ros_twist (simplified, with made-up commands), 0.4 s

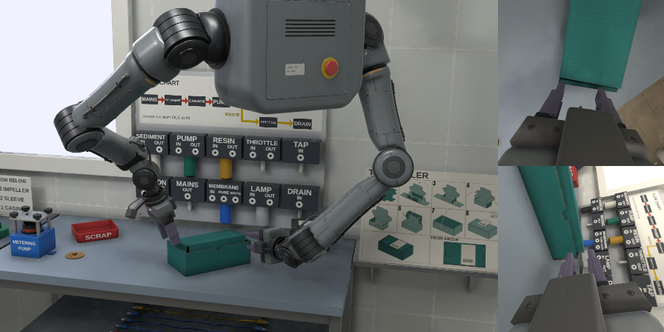R 272 -86 99, 99 3 -16, 16 0 99, 27. L 416 108 100, -1 -34 -94, -100 2 0, 60. Base. Camera -1215 853 731, 83 -51 -23, -53 -85 1

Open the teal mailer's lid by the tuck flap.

right_twist: {linear: {x: 0.061, y: 0.213, z: -0.009}, angular: {x: 0.07, y: 0.11, z: 0.29}}
right_gripper: {position: 0.027}
left_twist: {linear: {x: 0.000, y: 0.002, z: -0.044}, angular: {x: 0.00, y: 0.00, z: 0.00}}
left_gripper: {position: 0.060}
cmd_vel: {linear: {x: 0.000, y: 0.000}, angular: {z: 0.000}}
